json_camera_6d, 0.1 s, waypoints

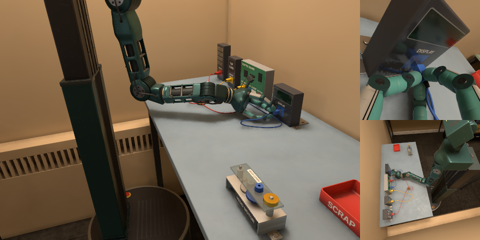R 333 -33 971, 84 39 -38, -49 24 -84, 7, tips 0 -6 150, 12 7 152, -12 7 153. Base. Camera 461, -6 -89 -44
{"arm": {"position": [0.333, -0.033, 0.971], "rotation": [0.237, -0.888, -0.395, -0.488, 0.243, -0.838], "gripper": 0.007, "thumb": [0.000, -0.006, 0.150], "index": [0.012, 0.007, 0.152], "middle": [-0.012, 0.007, 0.153]}, "base": [0.000, 0.000, 0.000]}

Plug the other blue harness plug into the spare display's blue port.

{"arm": {"position": [0.339, -0.034, 0.971], "rotation": [0.240, -0.886, -0.397, -0.477, 0.249, -0.843], "gripper": 0.000, "thumb": [0.000, -0.005, 0.149], "index": [0.001, 0.001, 0.147], "middle": [-0.001, 0.001, 0.147]}, "base": [0.000, 0.000, 0.000]}
